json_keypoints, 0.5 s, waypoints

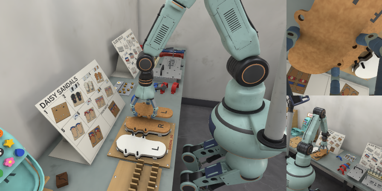R 359 80 71, 1 3 -100, -2 100 3, 90, tips 0 -68 146, 40 25 146, -37 24 146. Base. Camera 201 724 587, 21 -81 -54, -97 -24 -1
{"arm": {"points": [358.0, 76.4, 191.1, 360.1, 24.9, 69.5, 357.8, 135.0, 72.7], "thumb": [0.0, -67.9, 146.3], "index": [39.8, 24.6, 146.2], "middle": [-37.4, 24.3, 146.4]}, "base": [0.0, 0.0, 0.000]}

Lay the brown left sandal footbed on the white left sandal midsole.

{"arm": {"points": [361.0, 200.5, 197.6, 363.2, 157.5, 75.7, 361.2, 253.1, 79.6], "thumb": [0.0, -59.2, 147.9], "index": [27.8, 22.1, 144.4], "middle": [-26.3, 18.6, 144.4]}, "base": [0.2, -0.4, 0.000]}
